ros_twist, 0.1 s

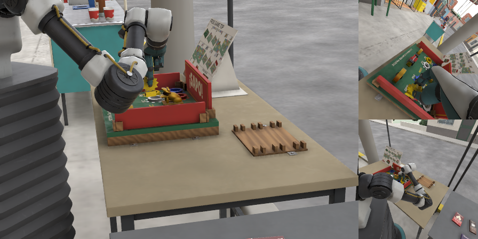R 386 -260 193, 0 0 -100, 63 78 0, 5, tips 16 38 125, 23 57 126, 7 57 125, -10 43 56, -22 41 51. Base. Camera -901 -1264 600, 78 54 -31, 56 -83 -4

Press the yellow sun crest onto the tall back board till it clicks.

twist: {linear: {x: 0.096, y: 0.001, z: 0.019}, angular: {x: -0.01, y: 0.00, z: -0.58}}
gripper: {position: 0.000}
thumb: {thumb_x: 0.000, thumb_y: 0.000, thumb_z: 0.000}
index: {index_x: 0.000, index_y: 0.000, index_z: 0.000}
middle: {middle_x: 0.000, middle_y: 0.000, middle_z: 0.000}
ring: {ring_x: 0.000, ring_y: 0.000, ring_z: 0.000}
little: {little_x: 0.000, little_y: 0.000, little_z: 0.000}
cmd_vel: {linear: {x: 0.000, y: 0.000}, angular: {z: 0.00}}
